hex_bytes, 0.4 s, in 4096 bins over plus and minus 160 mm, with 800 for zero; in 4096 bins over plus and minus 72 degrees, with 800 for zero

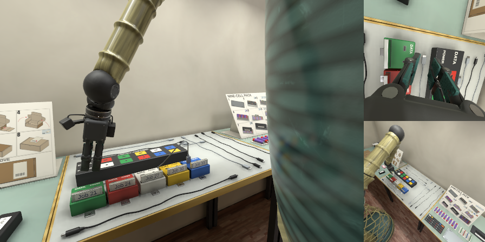R -276 217 485, -28 95 11, -32 -20 93, 30. Base. Camera 1096, 0 20 98, 100 2 0

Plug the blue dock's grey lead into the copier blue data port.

8C37BE93A812876750BB2800800800
